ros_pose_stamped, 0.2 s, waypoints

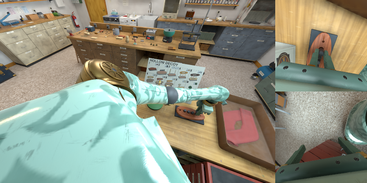R 16 -340 734, -37 -26 -89, 9 94 -31, 110. L 570 220 904, -1 0 -100, -65 -76 0, 18. Base. Head 69 48. Camera 61 73 1484, 24 62 -75, 93 -36 0
right_pose: {position: {x: 0.0159, y: -0.3404, z: 0.7344}, orientation: {x: -0.075, y: -0.970, z: 0.148, w: 0.180}}
right_gripper: {position: 0.1100}
left_pose: {position: {x: 0.5702, y: 0.2197, z: 0.9042}, orientation: {x: 0.938, y: -0.346, z: -0.004, w: 0.000}}
left_gripper: {position: 0.0178}
base: {forward: 0.0000, left: 0.0000, turn_left: 0.000}
head: {pan: 1.207, tilt: 0.845}

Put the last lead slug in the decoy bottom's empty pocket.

right_pose: {position: {x: 0.0156, y: -0.3403, z: 0.7345}, orientation: {x: -0.075, y: -0.970, z: 0.148, w: 0.180}}
left_pose: {position: {x: 0.5702, y: 0.2199, z: 0.9033}, orientation: {x: 0.938, y: -0.345, z: -0.004, w: 0.000}}
left_gripper: {position: 0.0005}
base: {forward: 0.0000, left: -0.0002, turn_left: 0.000}
